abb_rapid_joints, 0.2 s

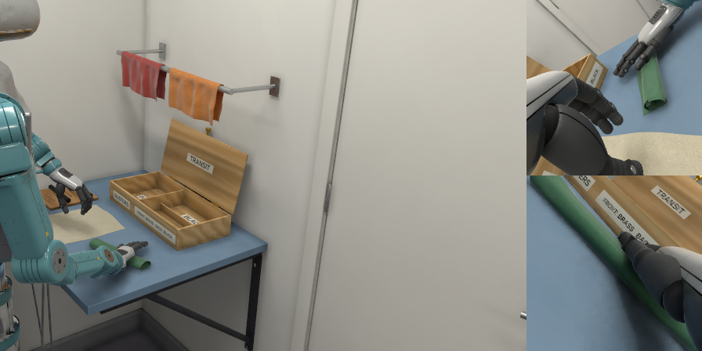R joints 12 7 -54 67 -29 -8 43, 386 57 761, 30 28 -91, 67 62 41, 29, tips 56 105 73, 26 143 97, 4 154 102. L joints -1 80 -53 123 -5 -14 58, 283 280 888, 11 -9 -99, -76 63 -14, 44, tips 15 -17 124, 21 -76 125, 4 -77 126. Torso joints 425. Base. Camera -52 -1382 1675, 49 80 -36, 87 -49 9
T_ROB_R: MoveAbsJ [11.7,6.9,-53.8,67.0,-28.7,-7.6,43.2], vmax, fine, tool0;
T_ROB_R: g_MoveTo 28.8;
T_ROB_R: Set_thumb [55.5,104.8,73.1];
T_ROB_R: Set_index [26.5,143.5,97.1];
T_ROB_R: Set_middle [4.3,153.7,101.7];
T_ROB_L: MoveAbsJ [-0.7,79.8,-52.5,122.7,-5.4,-13.8,57.6], vmax, fine, tool0;
T_ROB_L: g_MoveTo 44.3;
T_ROB_L: Set_thumb [15.1,-17.2,124.4];
T_ROB_L: Set_index [21.1,-76.3,125.5];
T_ROB_L: Set_middle [4.1,-76.7,125.6];
Set_torso [425.0];
Set_base [0.0,0.0,0.0];

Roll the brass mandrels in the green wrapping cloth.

T_ROB_R: MoveAbsJ [12.1,6.4,-53.9,66.0,-28.8,-7.9,43.0], vmax, fine, tool0;
T_ROB_R: g_MoveTo 30.7;
T_ROB_R: Set_thumb [56.6,102.8,75.1];
T_ROB_R: Set_index [26.4,143.4,97.1];
T_ROB_R: Set_middle [4.4,153.2,102.6];
T_ROB_L: MoveAbsJ [-0.6,79.9,-52.6,122.6,-5.2,-13.7,57.5], vmax, fine, tool0;
T_ROB_L: g_MoveTo 44.7;
T_ROB_L: Set_thumb [14.9,-17.0,124.4];
T_ROB_L: Set_index [21.2,-76.2,125.5];
T_ROB_L: Set_middle [4.1,-77.1,125.5];
